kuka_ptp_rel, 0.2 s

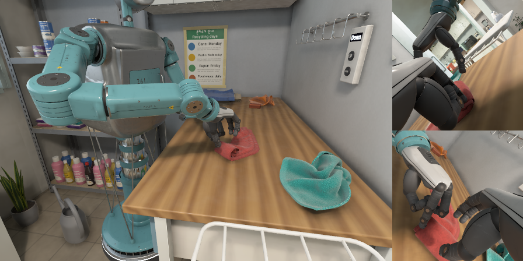R joints 66 47 -69 95 99 -42 -39, 530 -118 910, 11 27 -96, 35 89 29, 54, tips 14 12 124, 21 81 125, 4 82 125. L joints 28 10 -51 103 1 -39 22, 492 -90 868, 42 -37 -83, -63 54 -56, 0, tips 21 -44 80, 17 -47 124, 6 -43 74. Torso joints 292. Base. Camera 707 -697 1163, -41 84 -36, 90 43 -2

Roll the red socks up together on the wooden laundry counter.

R: PTP_REL {A1 -6.08, A2 1.04, A3 3.87, A4 -0.01, A5 5.51, A6 4.86, A7 -8.04}
R: GRIP(56.6)
L: PTP_REL {A1 0.03, A2 0.02, A3 0.01, A4 -0.04, A5 0.05, A6 0.04, A7 0.00}
